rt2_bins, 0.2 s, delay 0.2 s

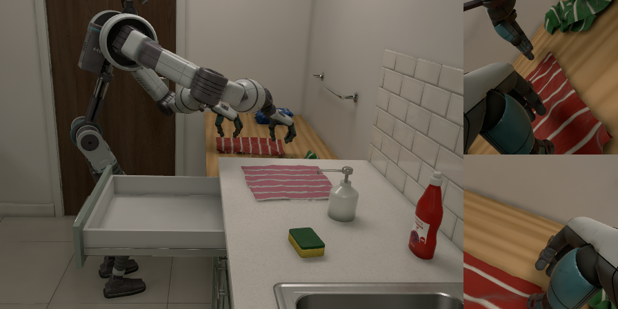R 733 -370 885, 11 26 -96, 92 -38 0, 41, tips 21 27 153, 30 89 155, 6 89 155. L 517 -233 884, 19 22 -96, -88 47 -7, 42, tips 21 -27 153, 30 -89 154, 6 -89 154. Base. Camera -367 -2105 1503, 41 85 -33, 91 -42 5

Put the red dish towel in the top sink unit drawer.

0 115 132 131 120 131 129 159 128 128 128 128 128 128 128 128 128 147 140 131 122 132 127 160 128 128 128 128 128 128 128 128 128 128 128 128
